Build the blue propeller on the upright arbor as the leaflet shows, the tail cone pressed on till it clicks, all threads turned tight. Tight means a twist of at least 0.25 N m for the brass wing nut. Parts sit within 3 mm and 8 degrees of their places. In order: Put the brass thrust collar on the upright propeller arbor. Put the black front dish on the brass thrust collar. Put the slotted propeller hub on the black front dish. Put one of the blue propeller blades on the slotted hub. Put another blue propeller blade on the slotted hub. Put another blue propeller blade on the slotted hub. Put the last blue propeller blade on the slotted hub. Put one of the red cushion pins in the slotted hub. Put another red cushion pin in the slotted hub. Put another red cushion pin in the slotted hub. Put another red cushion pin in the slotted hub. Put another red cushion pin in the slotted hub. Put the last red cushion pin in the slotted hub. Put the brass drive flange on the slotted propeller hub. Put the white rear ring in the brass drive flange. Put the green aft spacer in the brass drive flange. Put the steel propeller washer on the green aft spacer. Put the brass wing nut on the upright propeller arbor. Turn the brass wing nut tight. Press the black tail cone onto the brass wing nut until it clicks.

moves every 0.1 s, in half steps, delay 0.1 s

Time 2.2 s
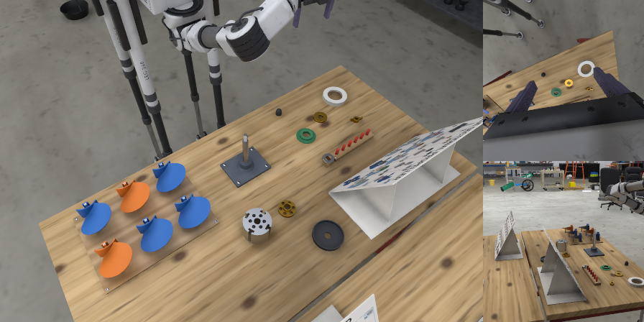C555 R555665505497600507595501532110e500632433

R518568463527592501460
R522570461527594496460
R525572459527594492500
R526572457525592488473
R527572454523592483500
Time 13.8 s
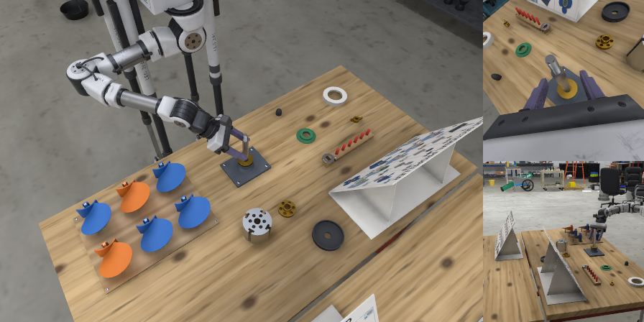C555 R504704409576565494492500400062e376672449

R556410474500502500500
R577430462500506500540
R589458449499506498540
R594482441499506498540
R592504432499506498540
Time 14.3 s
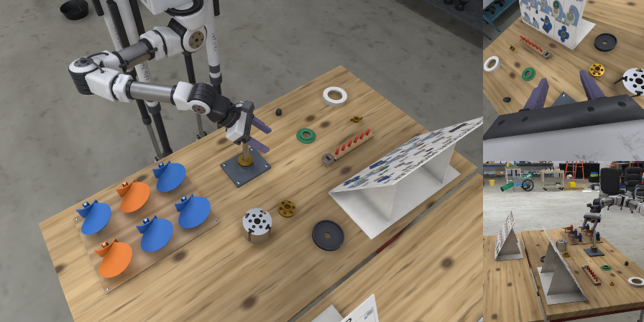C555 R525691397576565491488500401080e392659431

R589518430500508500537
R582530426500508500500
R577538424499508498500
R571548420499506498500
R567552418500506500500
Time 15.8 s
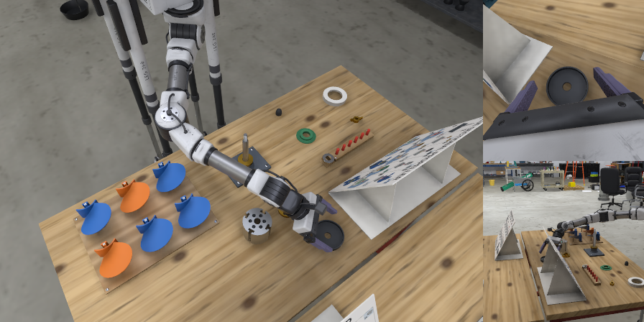C555 R564728347574564482476501403110e448682411

hold
hold
hold
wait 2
R501510502
R502520504497502499500
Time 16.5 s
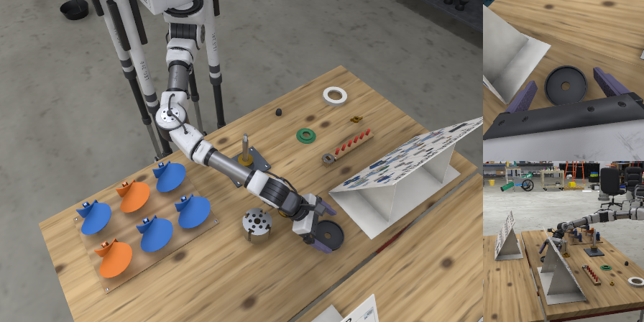C555 R564729347574564481475501403110e448682411

R501532502
R500536500500500500500
R500526500
hold
hold
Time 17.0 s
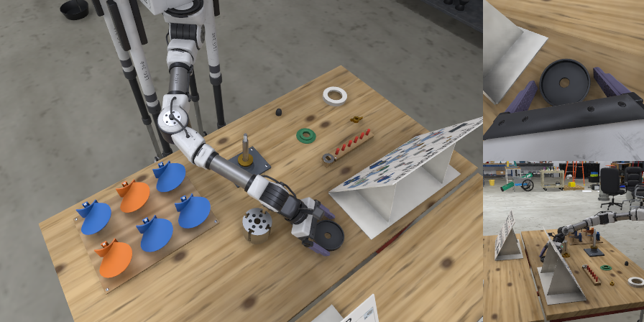C555 R564735347574564481475500403110e448686411

R500500500500500500460
R500500500500500500460
R500500500500500500460
R500500500500500500460
R500500500500500500460
R500500500500500500490
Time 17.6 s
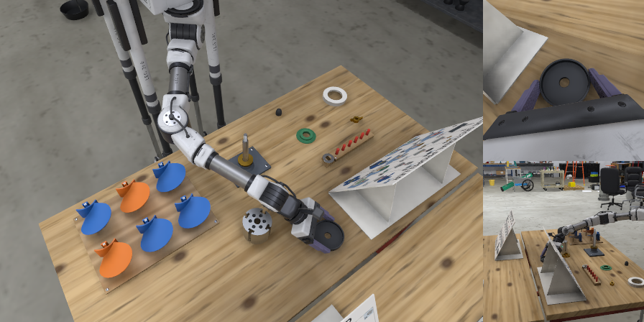C555 R564735347574564481475500403092e448686411

R500500500500500500490
R500500500500500500490
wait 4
R498484501
R494466505
R478444519500498500500
R464428537500496500500
R450422550500496500500
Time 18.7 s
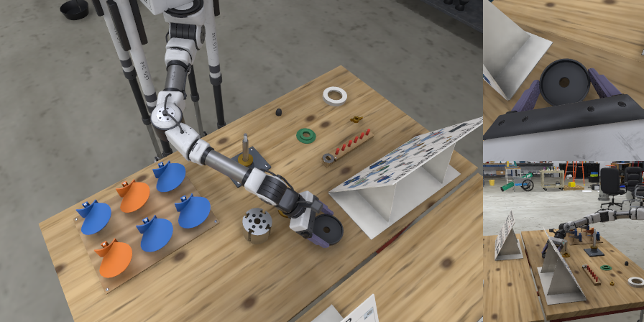C555 R559723352574564481476500403092e440679411

R445424557500494500500
R439430559500494500500
R437434563502494499500
R435436564502494499500
R436438566500494500500
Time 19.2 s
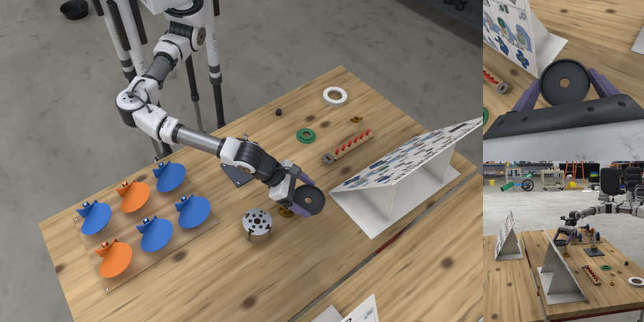C555 R544707367575564484480500402092e418668415

R434440566500494500500
R432442567500492500500
R430446568502492499500
R429448571502494499500
R429452571500494500500
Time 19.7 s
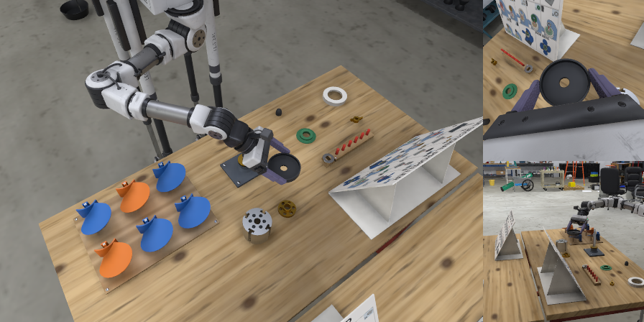C555 R526692385576564488484500401092e398661427

R428454572501492502500
R426460572501492502500
R426468572502492499500
R429486571
R437504563500494500500
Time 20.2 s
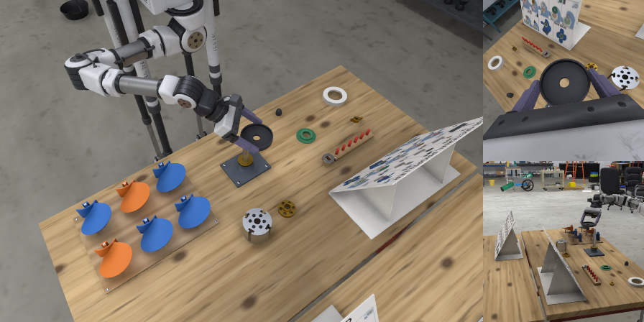C555 R506684403576564492490500401092e380661444

R458518542
R481526520
R494520505502498499500
hold
hold
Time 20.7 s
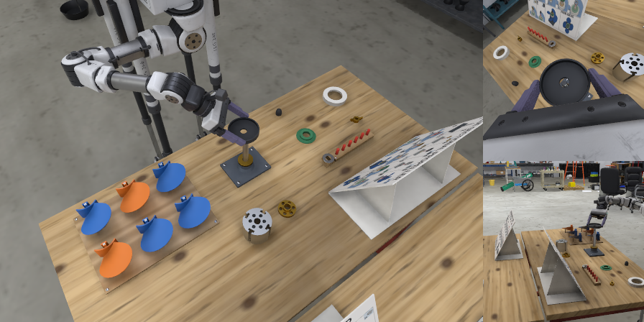C555 R501688409576564494492500400092e375666450

hold
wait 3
R504508503
R506516504
R506528504
R503536501
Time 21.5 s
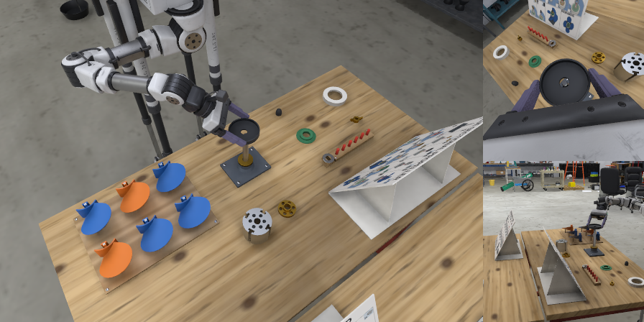C555 R501690410577564494492500400092e375667450

R500538500
R497536499
R498530501
R500522500
R500512500
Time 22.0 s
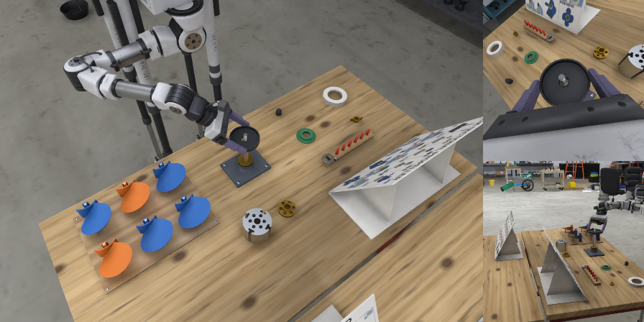C555 R502699410577563494492500400092e375671451

R497508499
hold
hold
R497516499
R497536499
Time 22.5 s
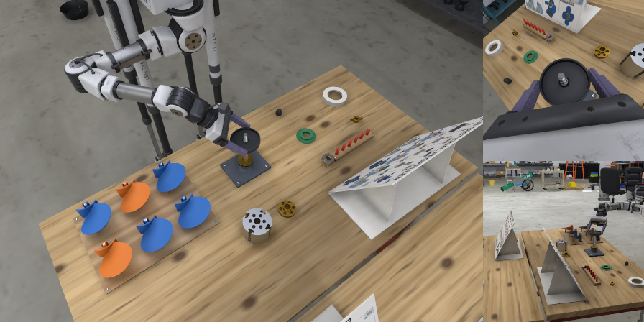C555 R502701410577564494492500400092e375672451

R497560499
R496576497
R495578498
R495570498499502503500
R497552499
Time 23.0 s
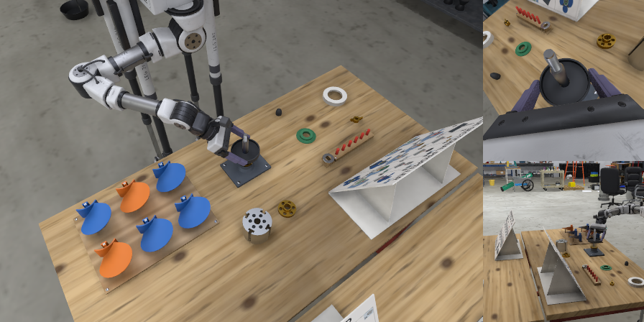C555 R502718410577563494492500400092e375681452

R497532499
R497516499
hold
hold
R497502499500500500512
